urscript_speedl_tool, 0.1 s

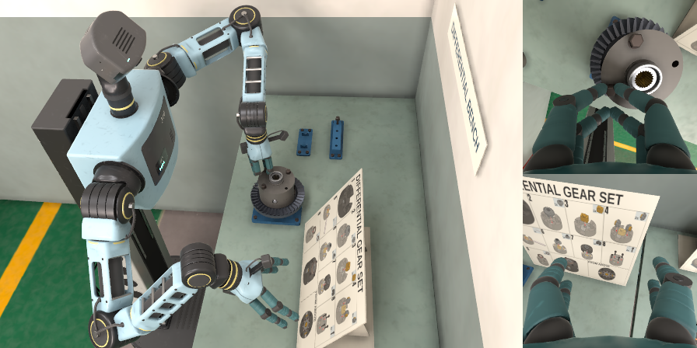R -35 964 506, 71 70 9, 12 0 -99, 112, tips 18 -66 131, 19 65 131, -19 65 132, -19 -66 131. L -92 1086 975, 1 100 0, 28 0 -96, 7, tips 19 13 130, 19 -11 131, -19 -6 128, -19 6 128. Base. Camera 1223, -6 75 66, 100 8 0

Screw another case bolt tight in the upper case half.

speedl(in_tool([0.000, 0.000, 0.000, 0.00, 0.00, 0.00]), a=5) # right
rq_move(1) # right
set_thumb([0.000, 0.000, 0.000]) # right
set_index([0.000, 0.000, 0.000]) # right
set_middle([0.000, 0.000, 0.000]) # right
set_ring([0.000, 0.000, 0.000]) # right
speedl(in_tool([0.003, -0.040, 0.001, -0.03, 0.00, 2.17]), a=5) # left
rq_move(255) # left
set_thumb([0.000, 0.000, 0.000]) # left
set_index([0.000, 0.000, 0.000]) # left
set_middle([0.000, 0.000, 0.000]) # left
set_ring([0.000, 0.000, 0.000]) # left
set_base([0.001, -0.002, -0.01])
